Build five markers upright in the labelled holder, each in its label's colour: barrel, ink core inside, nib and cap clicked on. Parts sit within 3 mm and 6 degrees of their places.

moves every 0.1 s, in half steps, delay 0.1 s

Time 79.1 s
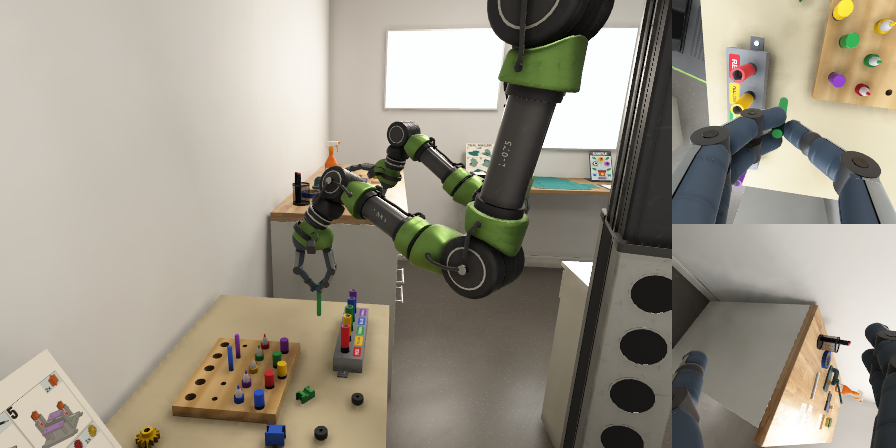C516 R521569587438554556460416537126t500425646i512574647m488574647e606563510 L494601479507600499401507510000t500508645i512493646m488492647e561562412

L589498579500506500500
L575500565
L554500545
hold
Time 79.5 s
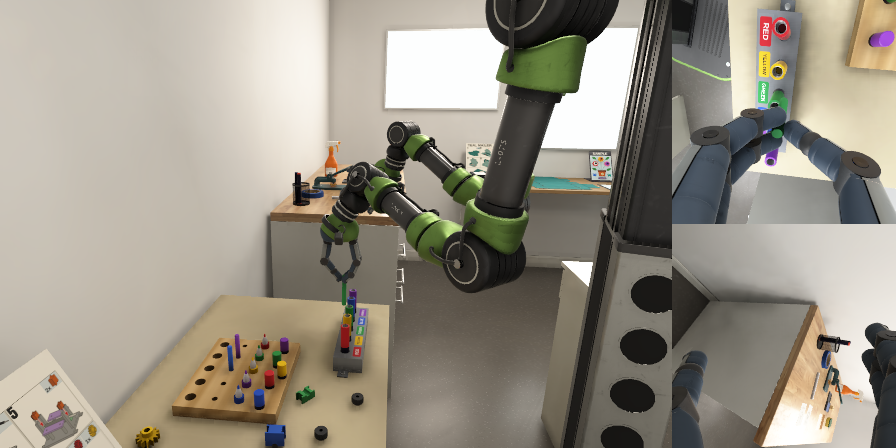C516 R522569588438554556460416537126t500425646i512574647m488574647e606563510 L507601491506600498401506513000t500508645i512493646m488492647e562562415

hold
L504498500
hold
hold
L500506498502500498500
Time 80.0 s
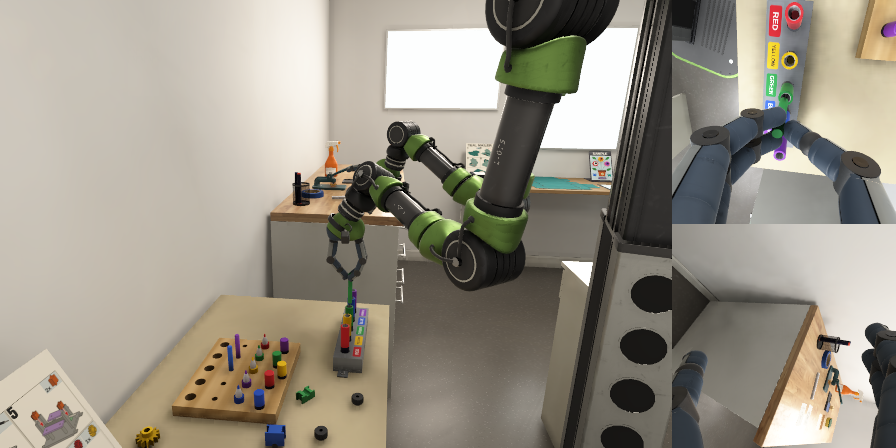C516 R521569587438554556460416537126t500425646i512574647m488574647e606563510 L509601492507600498401507513000t500508645i512493646m488492647e562562416

L498512498
L498520496
L500526496502500500500
L502540496
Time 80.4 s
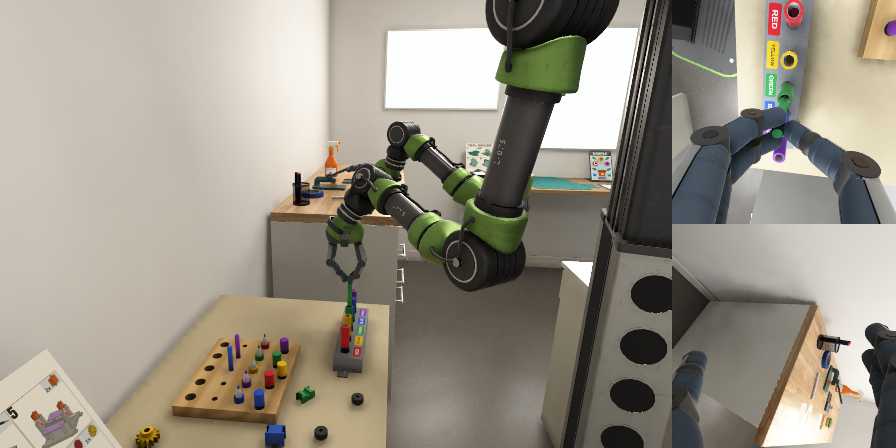C516 R522569587438554556460416537126t500425646i512574647m488574647e606563510 L508604492507600499401507513000t500508645i512493646m488492647e562562415

L502554498
L502562498
L502564498
L502554498
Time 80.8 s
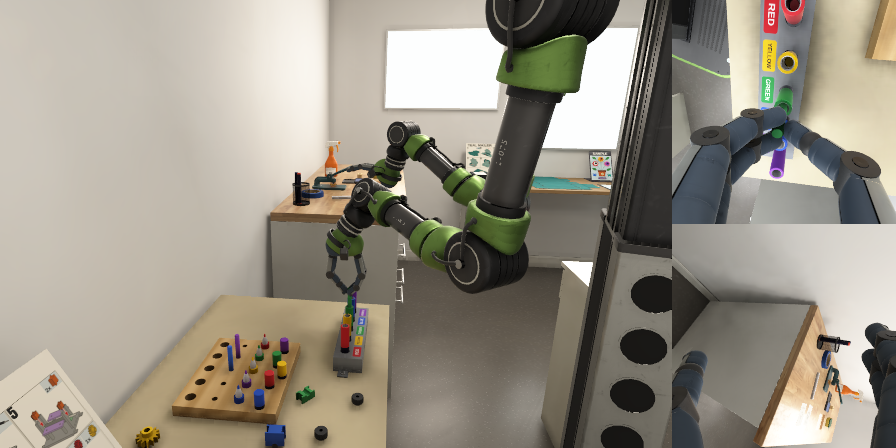C516 R522569587438554556460416537126t500425646i512574647m488574647e606563510 L508614492507600499401507513000t500508645i512493646m488492647e562562414

L500540498
L500524498
hold
hold
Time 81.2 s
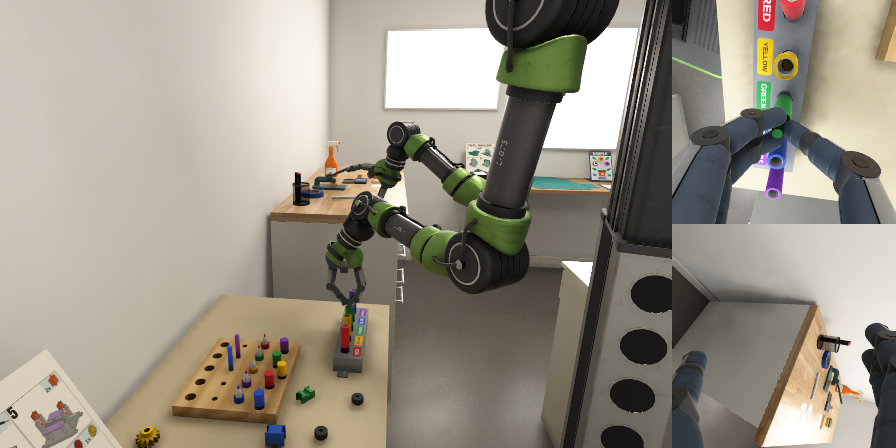C516 R521569587438554556460416537126t500425646i512574647m488574647e606563510 L508619492507600500401507513000t500508645i512493646m488492647e563562414

hold
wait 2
L504498498
L508498498t500501500i500498500m500499500
L510496496t500508500i500492500m500493500
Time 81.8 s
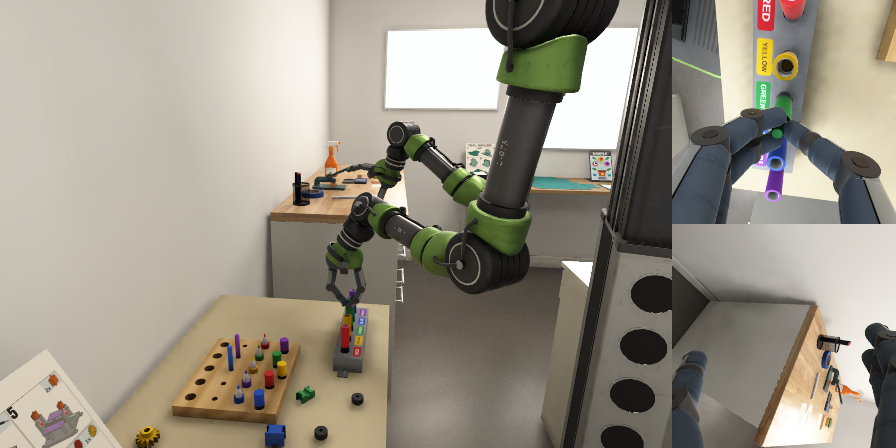C516 R521569587438554556460416537126t500425646i512574647m488574647e606563510 L509619492507600500401507513000t500508645i512493646m488492647e563562414

L510494496t500512500i500488500m500489500
L498478492t500511500i500488500m500489500
L480462484
L442460465i500497500m500497500
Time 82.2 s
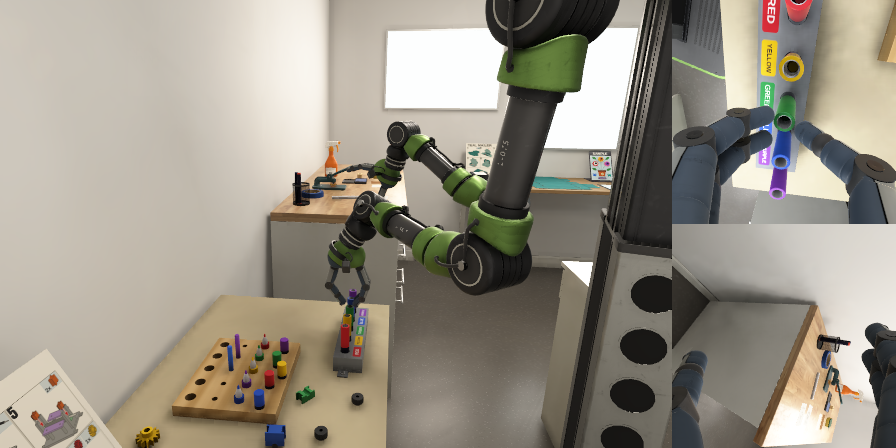C516 R522569587438554556460416537126t500425646i512574647m488574647e606563510 L509617492507600500401507513019t500519645i512482646m488482647e563563413

L411470447
L387484433
L377492427
L373496425500498502500
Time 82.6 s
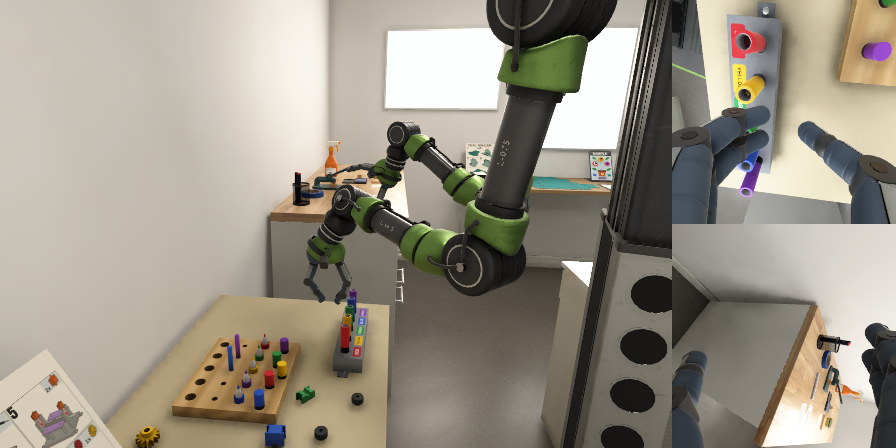C516 R522569587438554556460416537126t500425646i512574647m488574647e606563510 L495613484508600500401508513023t500520645i512480646m488480647e561562413

L373498425
L373500427
L373502427
L375506427
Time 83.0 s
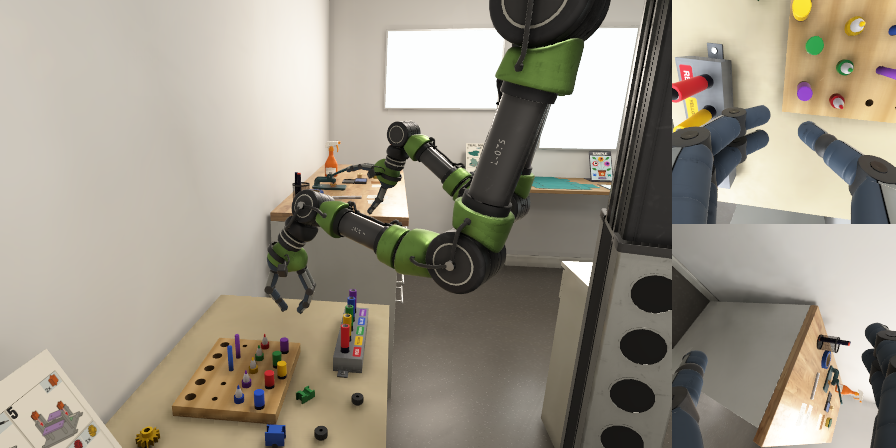C516 R521569587438554556460416537126t500425646i512574647m488574647e606563510 L474613472508600500401507512023t500520645i512480646m488480647e554561414

L375510427500498502500
L379520429
L387528433
L413540447
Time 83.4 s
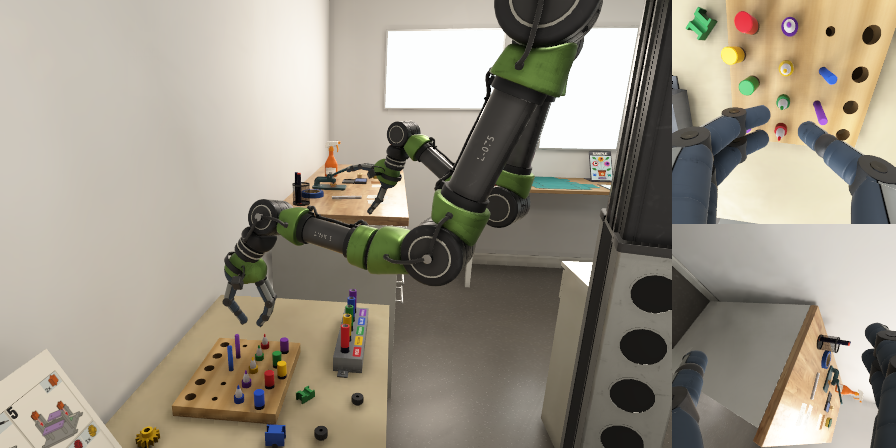C516 R521569587438554556460416537126t500425646i512574647m488574647e606563510 L451616459507600500401507512023t500520645i512480646m488480647e540558416

L440544463
L470534480
hold
hold
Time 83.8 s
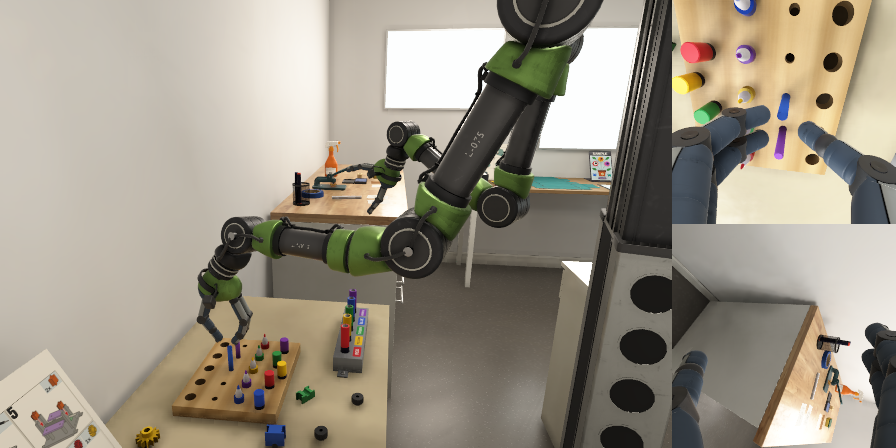C516 R521569587438554556460416537126t500425646i512574647m488574647e606563510 L443622454507600500401507511023t500520645i512480646m488480647e535555417

hold
hold
hold
L502514500498500502500t500495500i500505500m500505500
L502528500
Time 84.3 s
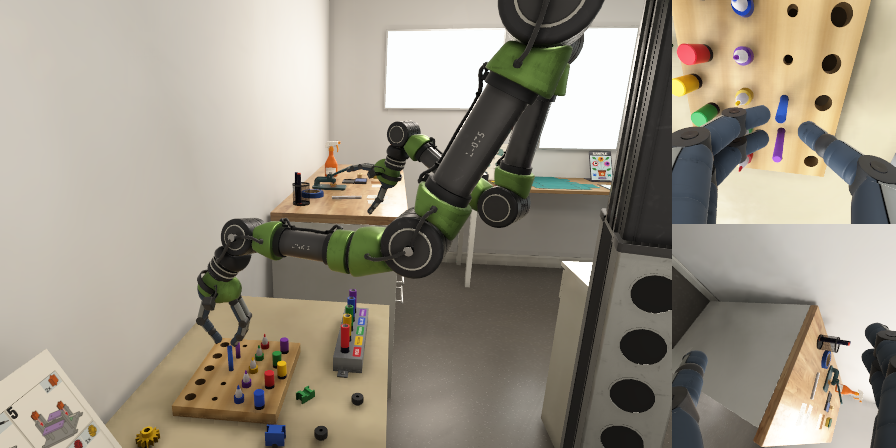C516 R521569587438554556460416537126t500425646i512574647m488574647e606563510 L443622454507600500401507511023t500520645i512480646m488480647e535556417

L502534498t500495500m500505500
L502530498t500495500i500505500m500505500
Lt500495500i500505500m500505500
Lt500495500m500505500
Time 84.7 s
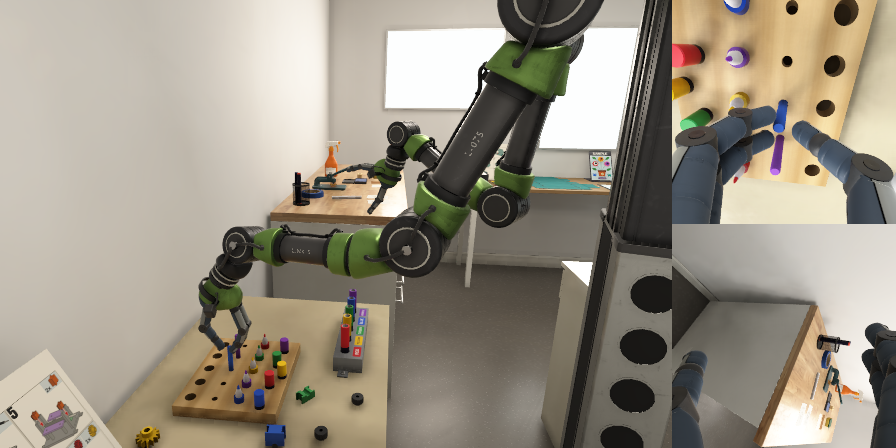C516 R521569587438554556460416537126t500425646i512574647m488574647e606563510 L443627454506600499401506511012t500515645i512485646m488486647e534555417

Lt500495500i500505500m500506500
Lt500495500i500505500m500506500
Lt500495500i500505500m500506500
Lt500500499i500505500
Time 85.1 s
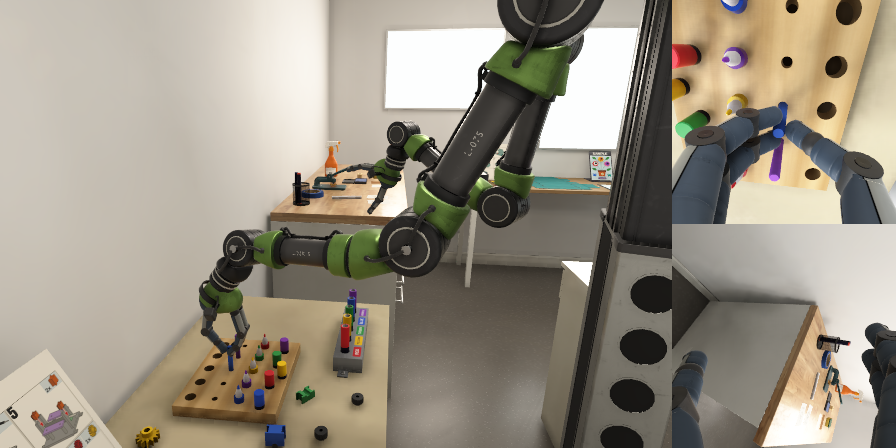C516 R521569587438554556460416537126t500425646i512574647m488574647e606563510 L443628454506600499401506511001t500509646i512490647m488492647e534555417

Lt500498499i500501499m500502499
Li500501499
L502486500t500496499i500501499m500502499
L502462500
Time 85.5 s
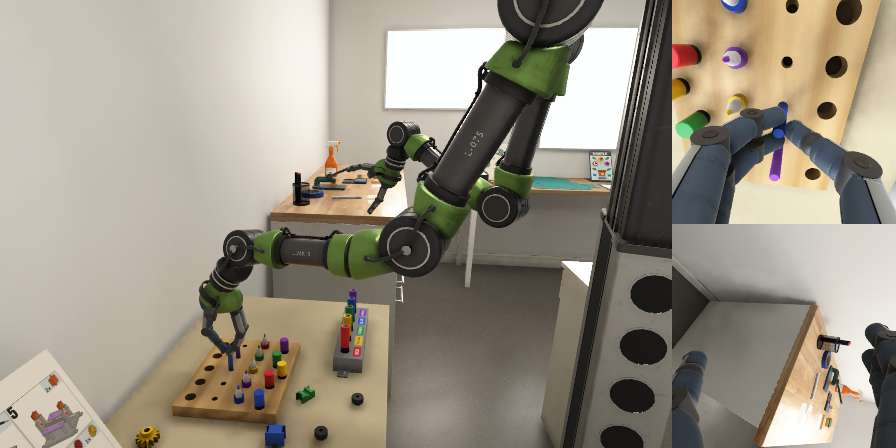C516 R521569587438554556460416537126t500425646i512574647m488574647e606563510 L443628454506600499401506511000t500509646i512492647m488494647e534555417

L502428500
L502396500
L520384510
L548394533
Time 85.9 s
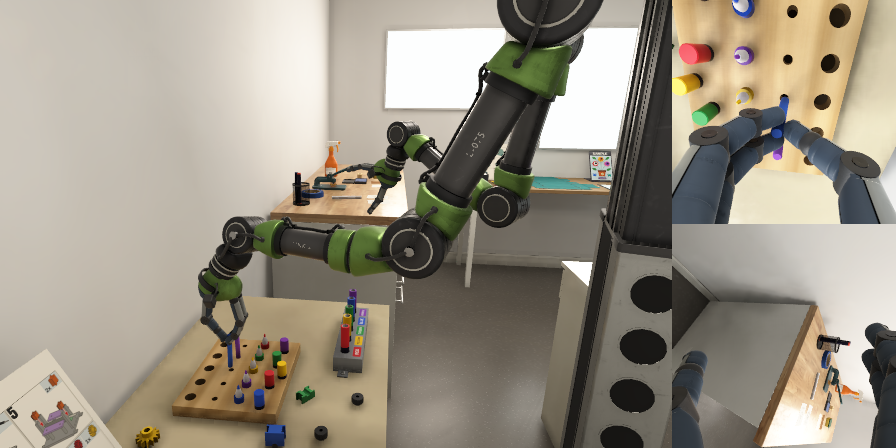C516 R521569587438554556460416537126t500425646i512574647m488574647e606563510 L443619455506600499401506511000t500508645i512492647m488494647e536556417

L577420555
L597446569
L607466577
L613478581
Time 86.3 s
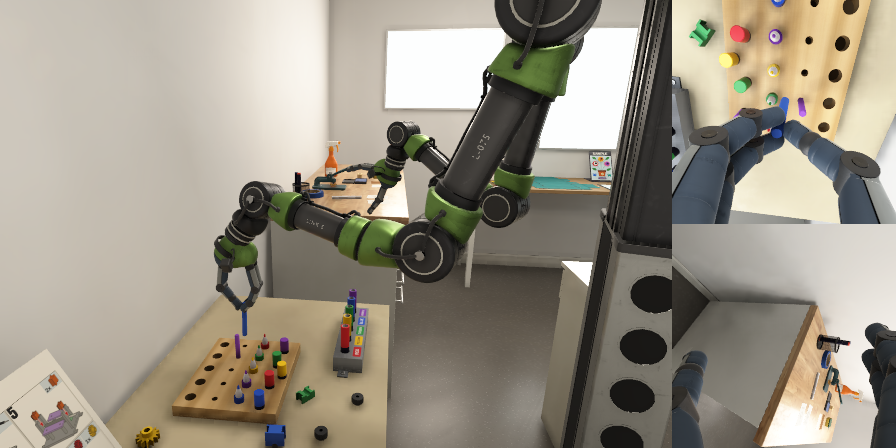C516 R521569587438554556460416537126t500425646i512574647m488574647e606563510 L455604463505600499401505511000t500508645i512492647m488494647e544559417

L613486583
L613494583500502498500
L613496583
L613498581
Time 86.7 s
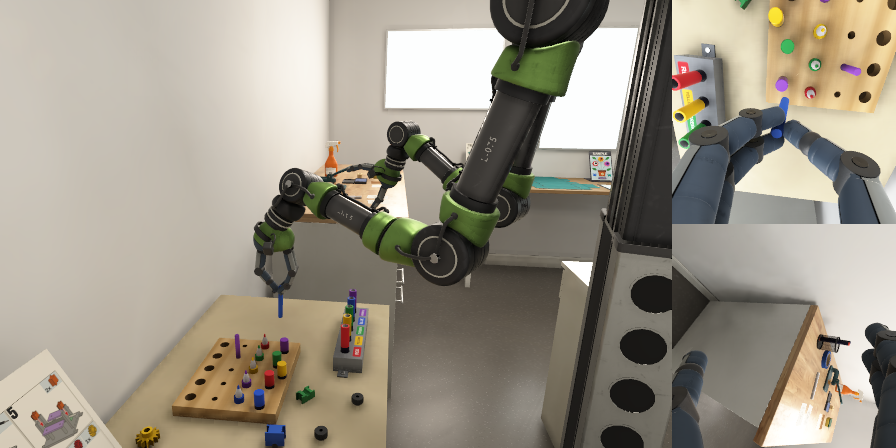C516 R522569587438554556460416537126t500425646i512574647m488574647e606563510 L473602477506600499401506512000t500508645i512492647m488494647e551560419

L615498581
L615500581
L613500581
L609500579500502498500
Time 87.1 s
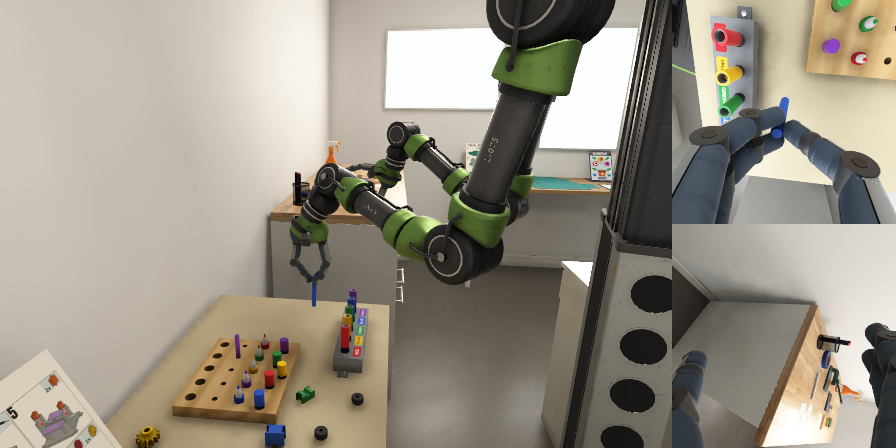C516 R522569587438554556460416537126t500425646i512574647m488574647e606563510 L492602491506600499401506512000t500508645i512492647m488494647e556560421

L599500571
L583500559
L560498541
L534498522
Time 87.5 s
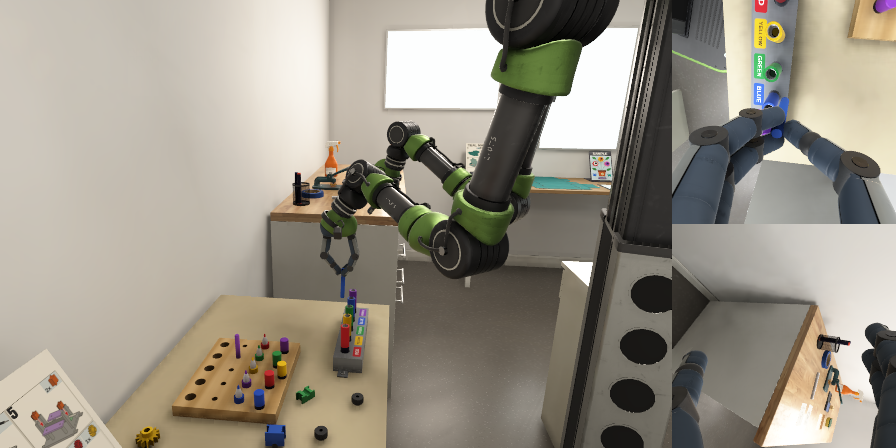C516 R522569588438554556460416537126t500425646i512574647m488574647e606563510 L507602503506600498401506513000t500508645i512492647m488494647e558560425

L514498508
hold
hold
hold
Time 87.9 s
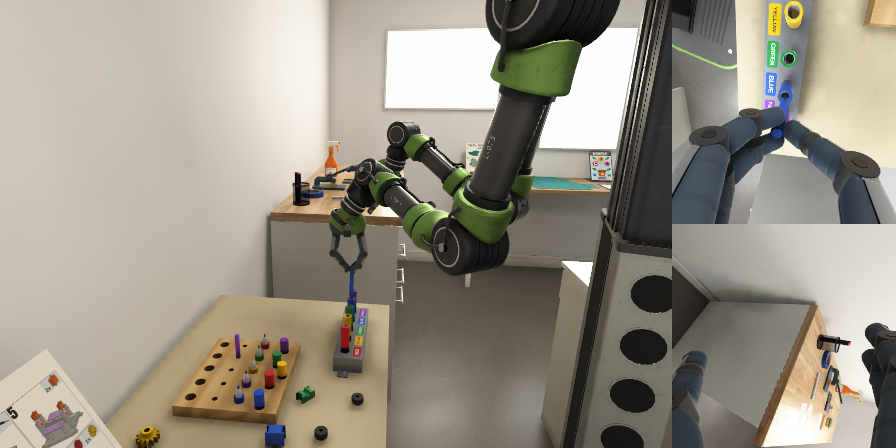C516 R521569587438554556460416537126t500425646i512574647m488574647e606563510 L510602505507600498401507513000t500508645i512492647m488494647e559560426

hold
hold
L500498496
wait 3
L500506494502500498500
L500514494502500496500
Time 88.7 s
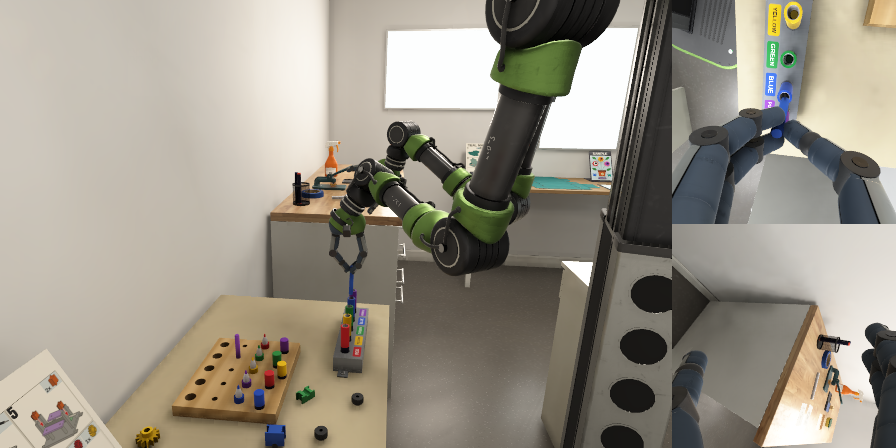C516 R522569588438554556460416537126t500425646i512574647m488574647e606563510 L510602505507600499401507513000t500508645i512492647m488494647e559560425

L500520494502500496500
L500526496
L500538496
L500552496
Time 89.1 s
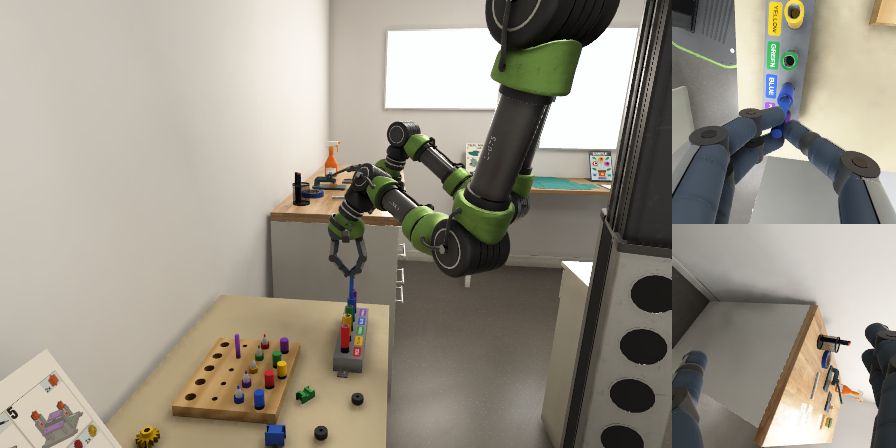C516 R522569587438554556460416537126t500425646i512574647m488574647e606563510 L510606504509600499401509513000t500508645i512492647m488494647e559560424

L500562496
L500564498
L500554498
L500540498
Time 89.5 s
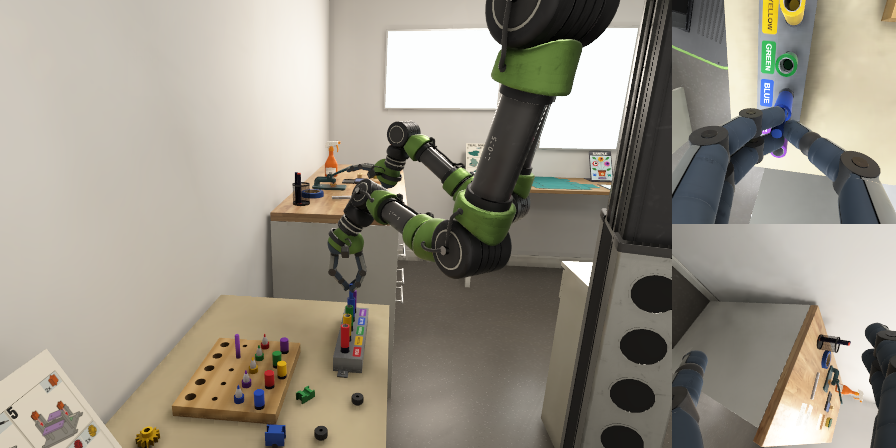C516 R522569587438554556460416537126t500425646i512574647m488574647e606563510 L510615504509600499401509513000t500508645i512492647m488494647e559560424

L502524496
L502510498
hold
hold
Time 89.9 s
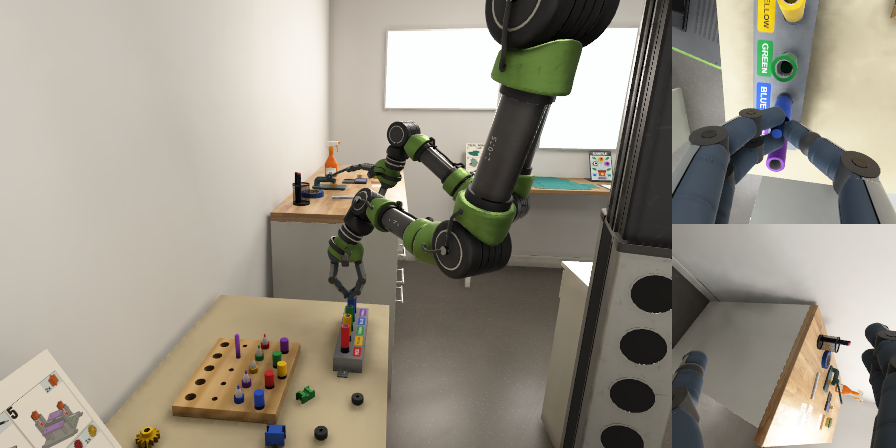C516 R522569587438554556460416537126t500425646i512574647m488574647e606563510 L510619504509600499401509513000t500508645i512492647m488494647e559560424

L504498498m500502499
L506498496t500501500i500499500m500498500
L510498496t500508500i500493500m500492500
L510494494t500512500i500489500m500487500
L498478490t500511500i500489500m500487500
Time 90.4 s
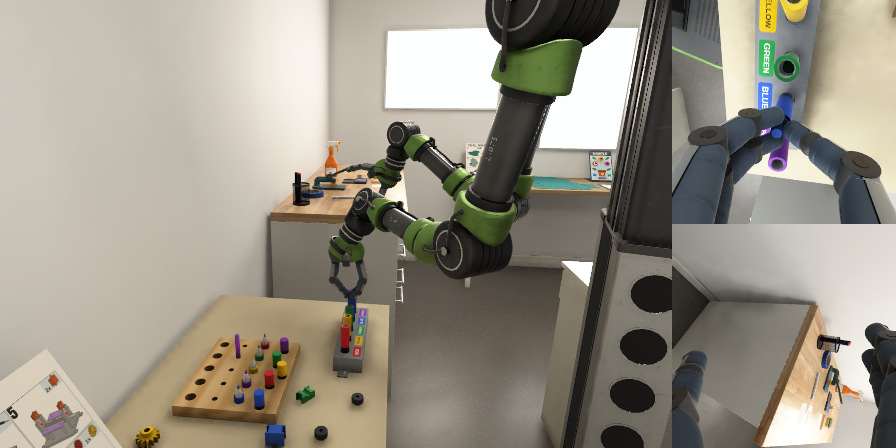C516 R521569588438554556460416537126t500425646i512574647m488574647e606563510 L511619504509600500401509513004t500511645i512489647m488490647e559560423

L480462482i500491500m500490500
L442460465i500497500m500496500
L409470447
L387484433m500501500
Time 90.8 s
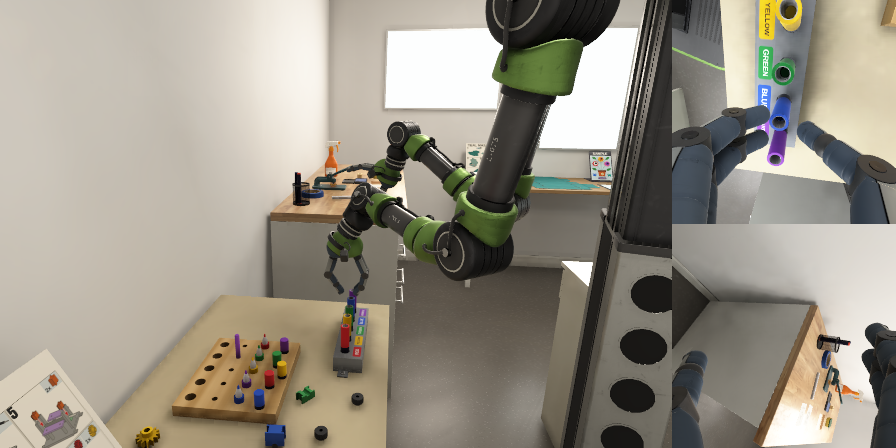C516 R522569588438554556460416537126t500425646i512574647m488574647e606563510 L506614501509600500401509513023t500520646i512480647m488480647e558561422

L377490429500498500500
L375496427500498502500
L373498425500498504500
L373500425
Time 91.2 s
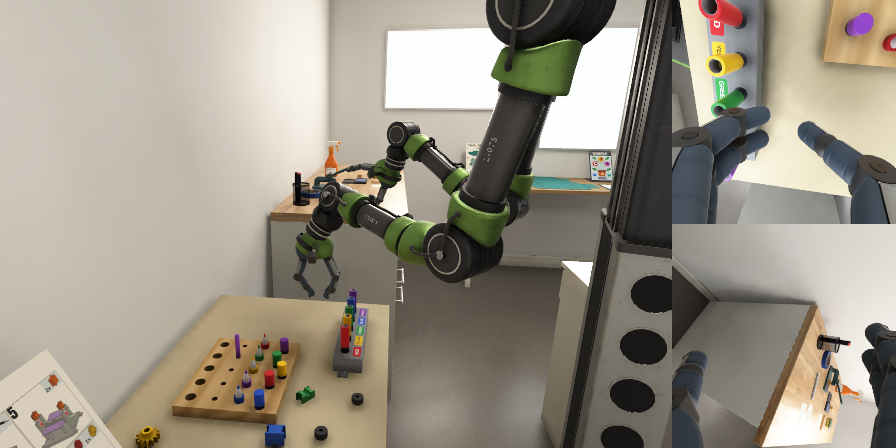C516 R521569587438554556460416537126t500425646i512574647m488574647e606563510 L486613489509600500401509512023t500520646i512480647m488480647e552560421

L373500427500498504500
L375504427
L375508427500498504500
L379520429
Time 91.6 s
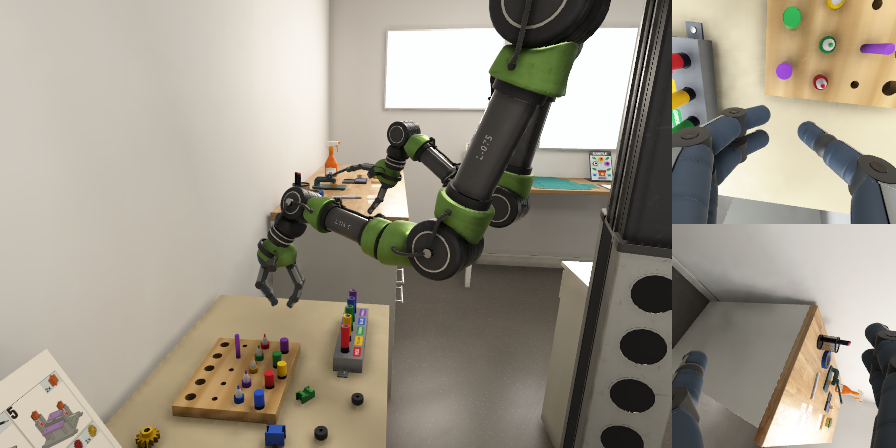C516 R522569587438554556460416537126t500425646i512574647m488574647e606563510 L467613479508600500401508512023t500520646i512480647m488480647e546558421

L387528433
L413540447
L440542463500500504500
L470534480
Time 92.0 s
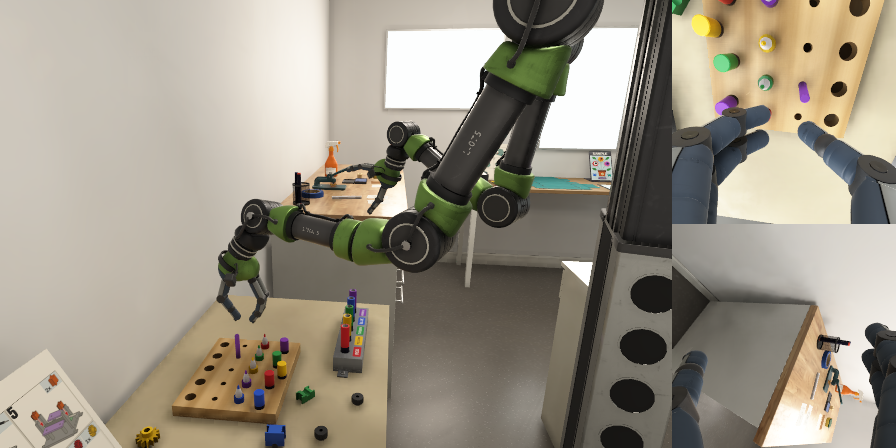C516 R521569587438554556460416537126t500425646i512574647m488574647e606563510 L447619468507600500401507511023t500520646i512480647m488480647e534554422

L488518490
hold
hold
hold
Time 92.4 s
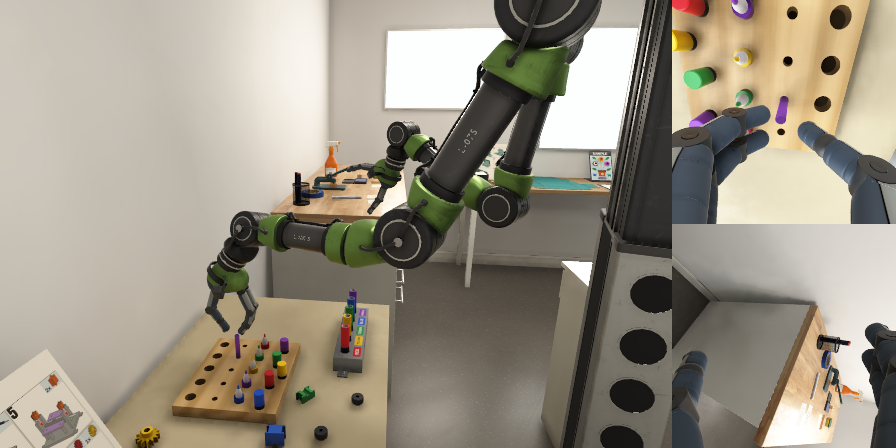C516 R521569587438554556460416537126t500425646i512574647m488574647e606563510 L444622466506600500401506511023t500520646i512480647m488480647e533554422

hold
L502514500t500495500i500505500m500506500
L502528500
L502534500t500495500i500505500m500506500
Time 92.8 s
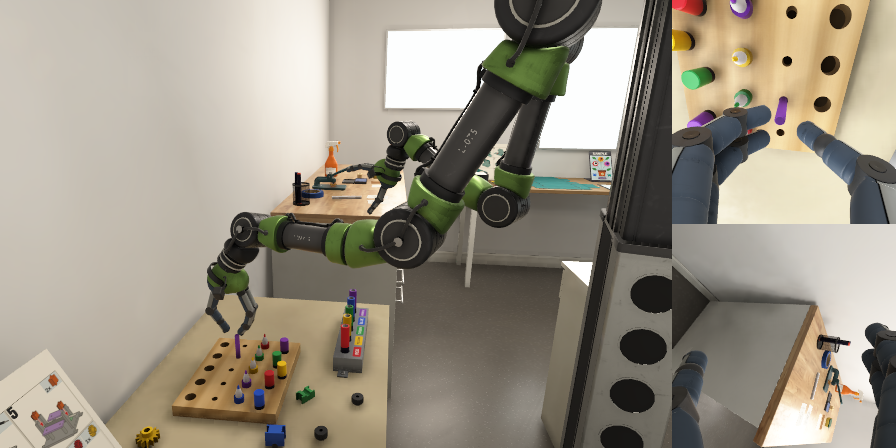C516 R521569587438554556460416537126t500425646i512574647m488574647e606563510 L444624466506600499401506511016t500517646i512483647m488484647e533554422

L500530500500500500500t500495500i500505500m500506500
Lt500495500i500505500m500506500
L502510498t500495500i500505500m500506500
Lt500495500i500505500m500506500
